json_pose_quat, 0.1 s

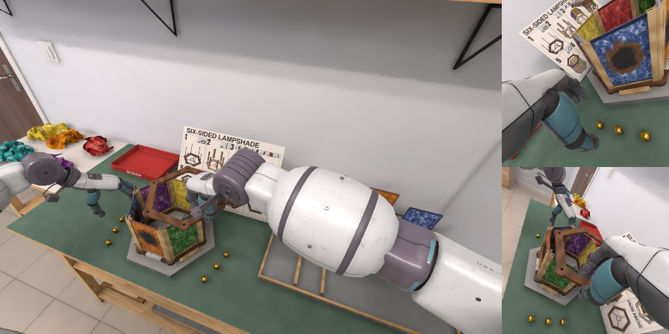R 507 -132 228, 5 6 -100, 68 73 8, 14, tips 21 40 153, 34 75 155, 8 75 154. L 612 236 77, 3 -4 -100, -69 72 -5, 86, tips 22 -8 153, 34 -114 155, 9 -114 154. Base. Camera 105 -287 723, 78 7 -62, 12 -99 5
{"right": {"position": [0.507, -0.132, 0.228], "rotation": [0.015, 0.365, 0.930, 0.036], "gripper": 0.014, "thumb": [0.021, 0.040, 0.153], "index": [0.034, 0.075, 0.155], "middle": [0.008, 0.075, 0.154]}, "left": {"position": [0.612, 0.236, 0.077], "rotation": [0.009, -0.373, 0.928, -0.023], "gripper": 0.086, "thumb": [0.022, -0.008, 0.153], "index": [0.034, -0.114, 0.155], "middle": [0.009, -0.114, 0.154]}, "base": [0.000, 0.000, 0.000]}

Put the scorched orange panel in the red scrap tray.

{"right": {"position": [0.504, -0.185, 0.228], "rotation": [0.013, 0.365, 0.930, 0.036], "gripper": 0.000, "thumb": [0.024, 0.067, 0.144], "index": [0.032, 0.062, 0.150], "middle": [0.008, 0.062, 0.148]}, "left": {"rotation": [0.009, -0.373, 0.928, -0.022], "gripper": 0.067, "thumb": [0.022, -0.019, 0.153], "index": [0.034, -0.104, 0.155], "middle": [0.009, -0.103, 0.154]}}
